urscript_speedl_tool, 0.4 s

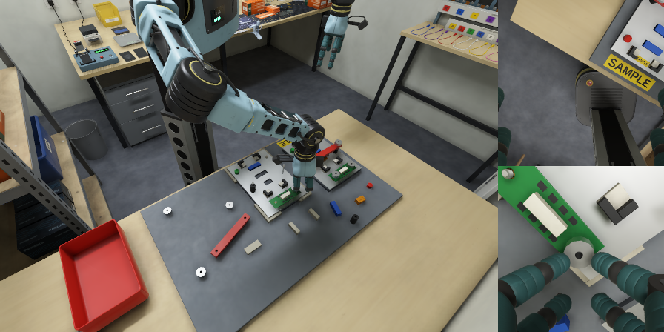R 164 636 487, 8 100 -1, 10 0 100, 15, tips 18 -16 132, 19 16 132, -19 16 131, -19 -16 131. L 283 402 878, 0 100 0, -42 0 -91, 112, tips 19 66 131, 19 -66 131, -19 -66 131, -19 66 131. Base. Camera 716, -1 75 66, 100 1 0

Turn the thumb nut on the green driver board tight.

speedl(in_tool([0.018, 0.037, -0.001, -0.20, 0.00, -2.19]), a=5) # right
rq_move(229) # right
set_thumb([0.000, 0.005, 0.000]) # right
set_index([0.000, -0.005, 0.000]) # right
set_middle([0.000, -0.005, 0.000]) # right
set_ring([0.000, 0.006, 0.000]) # right
speedl(in_tool([0.000, 0.000, 0.000, 0.00, 0.00, 0.00]), a=5) # left
rq_move(0) # left
set_thumb([0.000, 0.000, 0.000]) # left
set_index([0.000, 0.000, 0.000]) # left
set_middle([0.000, 0.000, 0.000]) # left
set_ring([0.000, 0.000, 0.000]) # left
set_base([0.000, 0.000, 0.000])
